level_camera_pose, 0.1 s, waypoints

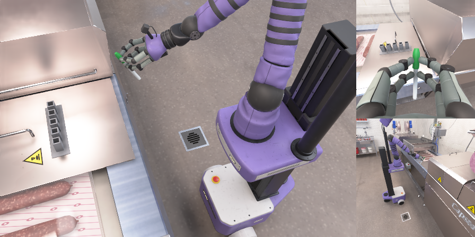R -142 745 782, -87 48 -11, -15 -3 99, 8, tips 18 -10 146, 18 14 146, -18 10 146, -18 -11 146. Camera 1838, 4 81 59, 100 -5 0
R464686446413548489485497599008t500500500i500500500m500500500r500500500

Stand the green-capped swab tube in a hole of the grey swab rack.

R453681434406534498497496600000t500506497i500492497m500493497r500505498
